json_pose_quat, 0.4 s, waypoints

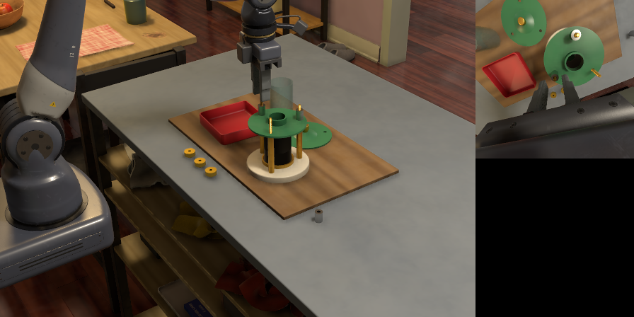R 527 -85 173, 0 0 -100, -18 -98 0, 28. Base. Camera -214 -1224 842, 44 73 -52, 85 -53 -4
{"arm": {"position": [0.527, -0.085, 0.173], "rotation": [0.002, 0.996, -0.090, 0.001], "gripper": 0.028}, "base": [0.000, 0.000, 0.000]}

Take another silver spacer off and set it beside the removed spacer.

{"arm": {"position": [0.527, -0.086, 0.139], "rotation": [0.005, 0.996, -0.090, -0.002]}}
